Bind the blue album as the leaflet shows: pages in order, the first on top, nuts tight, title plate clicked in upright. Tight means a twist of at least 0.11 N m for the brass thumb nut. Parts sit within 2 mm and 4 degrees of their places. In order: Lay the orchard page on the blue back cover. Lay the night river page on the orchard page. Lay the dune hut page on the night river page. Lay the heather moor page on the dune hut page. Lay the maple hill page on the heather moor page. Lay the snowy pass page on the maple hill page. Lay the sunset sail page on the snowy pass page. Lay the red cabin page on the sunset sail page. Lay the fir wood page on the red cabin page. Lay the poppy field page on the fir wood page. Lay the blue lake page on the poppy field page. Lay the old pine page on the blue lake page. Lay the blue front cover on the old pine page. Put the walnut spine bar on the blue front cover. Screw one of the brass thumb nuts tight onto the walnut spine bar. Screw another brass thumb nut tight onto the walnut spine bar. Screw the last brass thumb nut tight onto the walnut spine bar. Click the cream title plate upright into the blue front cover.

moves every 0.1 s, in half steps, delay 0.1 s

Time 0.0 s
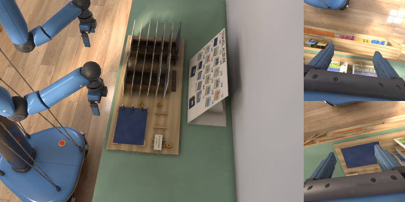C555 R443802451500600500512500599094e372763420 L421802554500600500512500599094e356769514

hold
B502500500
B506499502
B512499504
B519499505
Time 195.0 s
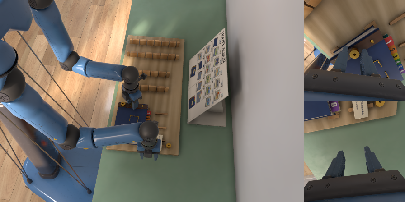C555 R499829401500600500600500491048e420784401 L478835473500600500563500422031e405788504

L500498500500386500500
L500498500500386500500
L500500500500386500500
L498500500500386500500
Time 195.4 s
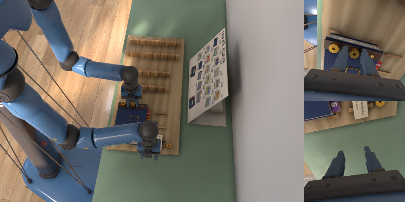C555 R499829401500600500600500491048e420784401 L478834473500600500600500499031e405788504

L498500500500386500500
L498500500500386500500
L500500500500386500500
L500500500500386500500
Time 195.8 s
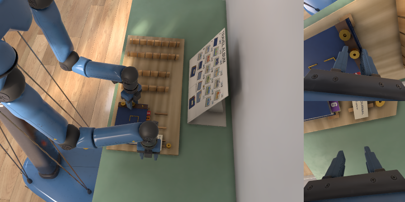C555 R499829401500600500600500491048e420784401 L477835473500600501555499583031e404788504

L500500500498386500500
L500498500498386500500
L500498500500386500500
L500500500500386500500
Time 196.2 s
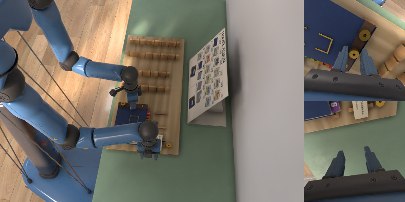C555 R499829401500600500600500491048e420784401 L477834473500600500471500596031e404788504

L500500500500386500500
L500500500500386500500
L500500500500386500500
L500500500498386498500
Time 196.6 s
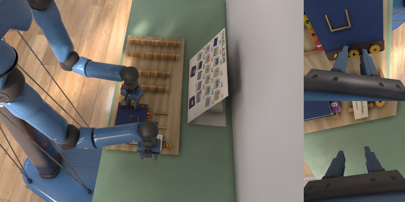C555 R499829401500600500600500491048e420784401 L478835473500600500408500538031e405788504

L500498500498386498500
L500498500500386500500
L500500500500386500500
L500500500500394500468
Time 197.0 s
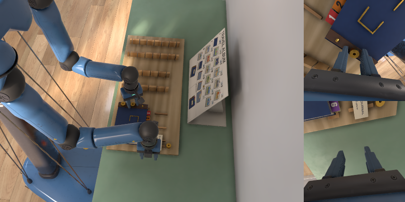C555 R499829401500600500600500491048e420784401 L478834473500600500407500463031e405788504

L500500500500434500500
L500500500500476500500
hold
hold
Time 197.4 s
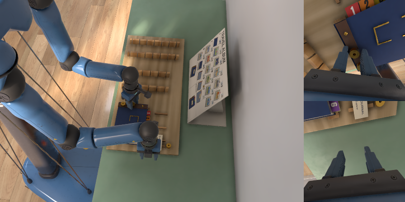C555 R499829401500600500600500491048e420784401 L478835473500600500438500421029e405788504

hold
hold
hold
L500498500500548500500
L498498500500598500500
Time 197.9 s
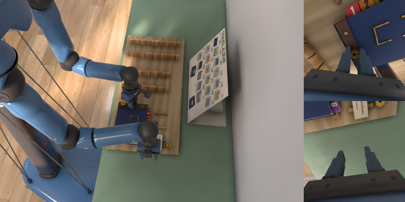C555 R499829401500600500600500491048e420784401 L478835473500600500434500425020e405788504

L498498500500614500500
L498498500500614500500
L498498500500614500500
L498500500500614500500
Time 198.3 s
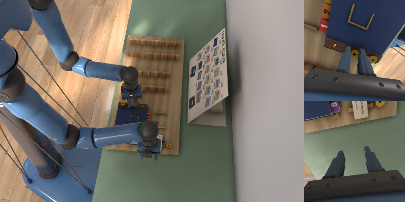C555 R499829401500600500600500491048e420784401 L478835473500600500400500502020e404788504

L498500500500614500500
L498500500502614500500
L498500500502614500500
L498500500500614500500
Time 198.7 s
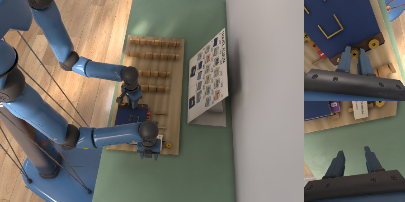C555 R499829401500600500600500491048e420784401 L478835473500600500430500571020e405788504

L498500500500614500500
L498500502502614500500
L498500502502614500500
L498500502502616500500
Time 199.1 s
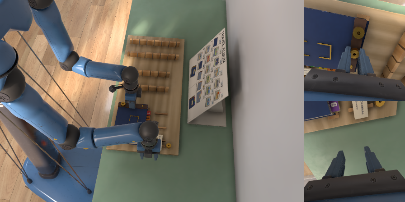C555 R499829401500600500600500491048e420784401 L478835473500600500510500600020e404788504

L498500502502614500500
L498500502502614500500
L498500502502614500500
L498500502502614500500
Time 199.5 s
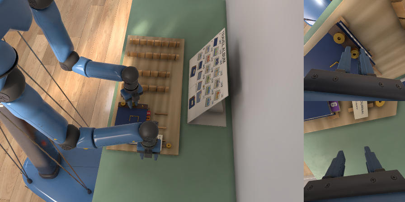C555 R499829401500600500600500491048e420784401 L478835473500600500583500555020e405788504

L498500502502614498500
L498500502500614498500
L500500502500614500500
L500500502502614500500
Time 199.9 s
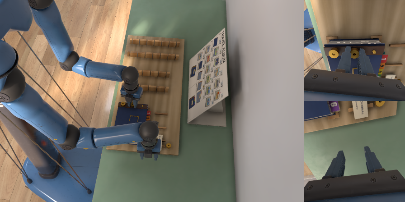C555 R499829401500600500600500491048e420784401 L478835473500600500592500461020e404788504

L500500502500614500500
L500500502500614500500
L500500500502614500500
L500500500500608500511
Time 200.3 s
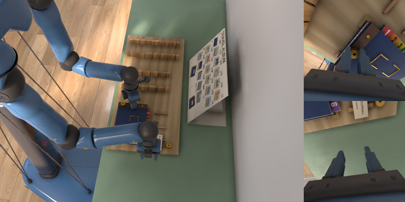C555 R499829401500600500600500491048e420784401 L478835473500600500528500404020e405788504

L500500500500568500500
L500500500500524498500
hold
hold
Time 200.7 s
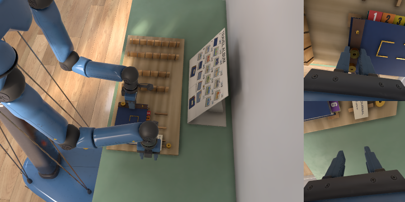C555 R499829401500600500600500491048e420784401 L478835473500600500486500401031e405788504

hold
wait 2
L500498500500450500500
L500498502500402500500
L500500502500388500500
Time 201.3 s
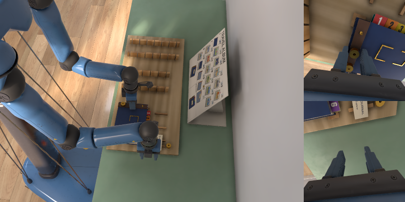C555 R499829401500600500600500491048e420784401 L478835473501600500513500401031e404788504

L498500500500386500500
L498500500500386500500
L500500500500386500500
L500500502498386500500
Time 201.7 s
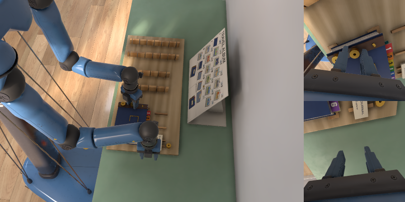C555 R499829401500600500600500491048e420784401 L477835473500600501585500447031e404788504

L500498500498386500500
L500500500500386500500
L500500500500386500500
L498500500500386500500
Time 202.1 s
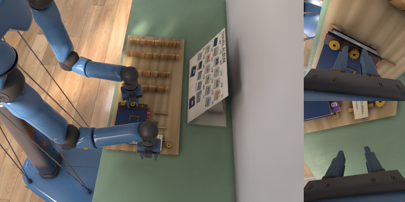C555 R499829401500600500600500491048e420784401 L478835473501600500598499521031e404788504

L498498500498386500500
L500498500498386500500
L500500500500384500500
L500500500500386500500
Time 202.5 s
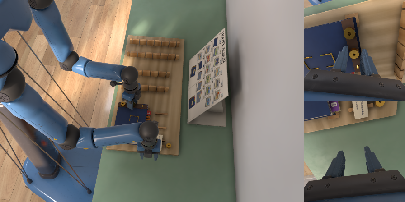C555 R499829401500600500600500491048e420784401 L478835473501600500536500593031e404788504

L500500498498386500500
L500500498498386500500
L498500500500386500500
L500498500500386500500
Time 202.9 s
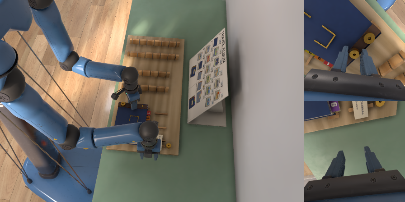C555 R499829401500600500600500491048e420784401 L478835473500600500450500587031e404788504

L500498500498386500500
L500500500498386500500
L500500500500386500500
L500500500500386500500
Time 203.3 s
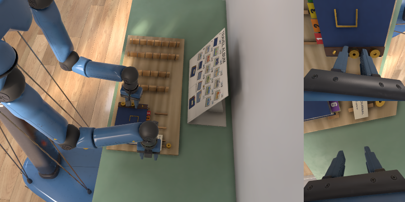C555 R499829401500600500600500491048e420784401 L478835473500600500401500517031e404788504

L500500500500386500500
L500500500500386500500
L500498500500394500469
L500498500500434500500
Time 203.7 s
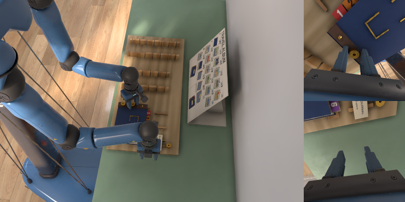C555 R499829401500600500600500491048e420784401 L478835473500600500424500435031e405788504

L500500500500476500500
hold
hold
hold
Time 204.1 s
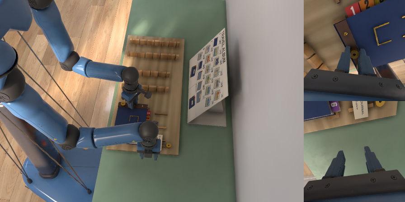C555 R499829401500600500600500491048e420784401 L478835473500600500438500421022e405788504

hold
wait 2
L500498500500550500500
L500498500500598500500
L500498500500612500500
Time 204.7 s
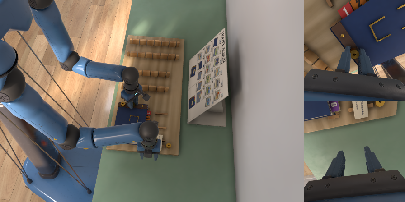C555 R499829401500600500600500491048e420784401 L478835473500600500420500440021e405788504

L500498500500614500500
L500500500500614500500
L498500500500614500500
L498500500500614500500
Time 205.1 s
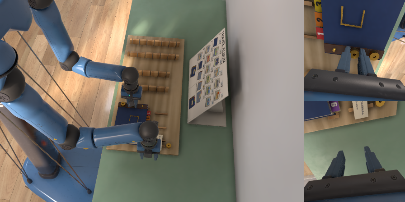C555 R499829401500600500600500491048e420784401 L478835473500600500403500523021e405788504

L498500500500614500500
L500500500500614500500
L500500500500614500500
L500500500500614500500
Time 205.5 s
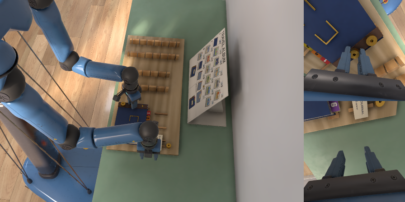C555 R499829401500600500600500491048e420784401 L478835473500600500456500590021e405788504

L500500500502614500500
L500500500502614500500
L500500500500614500500
L500500502500614500500
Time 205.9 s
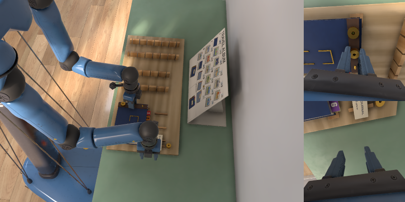C555 R499829401500600500600500491048e420784401 L478835473500600500542500591021e405788504

L500500500502614500500
L500500500502614500500
L500500500500614500500
L500500500500614500500
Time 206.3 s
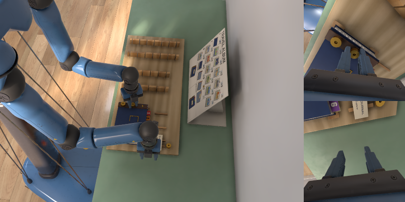C555 R499829401500600500600500491048e420784401 L478835473500600500597500525021e405788504

L500500500500614500500
L500500500500614500500
L500500500500614500500
L500500500500614500500
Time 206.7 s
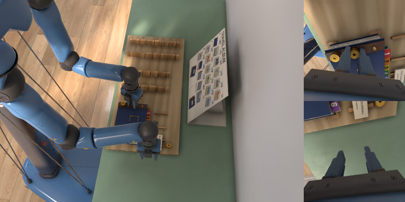C555 R499829401500600500600500491048e420784401 L478835473500600500587500451021e405788504

L500500500500614500500
L500500500500614500500
L500500500500608500510
L500500500500568500500
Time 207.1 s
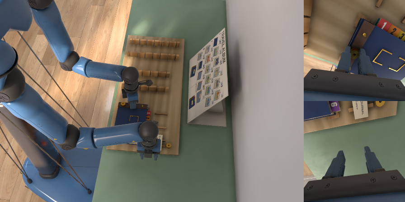C555 R499829401500600500600500491048e420784401 L478835473500600500507500400021e405788504

L500500500500524500500
hold
hold
hold
